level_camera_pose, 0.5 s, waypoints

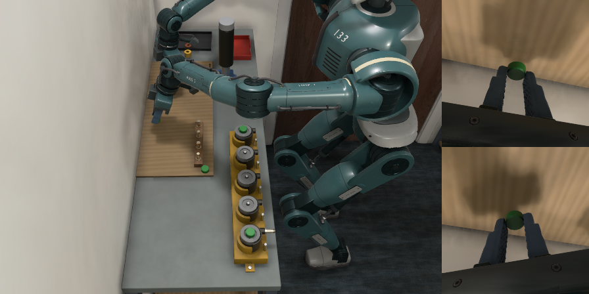R -181 974 1165, -13 99 -7, 46 0 -89, 23. L -201 984 983, -35 94 -1, 2 0 -100, 23. Base. Camera 1049, 0 75 66, 100 0 0
R455743541487599493546500411023 L450746496465594499502500400023 B500500500

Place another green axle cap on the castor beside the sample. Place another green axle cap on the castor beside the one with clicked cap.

R473732502487599498517500401015 L472735457466594500502501400015
